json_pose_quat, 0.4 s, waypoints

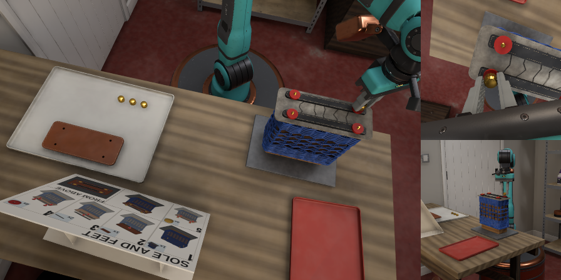R 455 269 276, 0 0 -100, 37 -93 0, 21. Base. Camera 823 -96 826, -41 2 -91, -6 100 5
{"arm": {"position": [0.455, 0.269, 0.276], "rotation": [0.001, 0.982, 0.191, 0.000], "gripper": 0.021}, "base": [0.000, 0.000, 0.000]}

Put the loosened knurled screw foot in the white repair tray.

{"arm": {"position": [0.450, 0.241, 0.302], "rotation": [0.002, 0.999, 0.042, -0.002], "gripper": 0.000}}
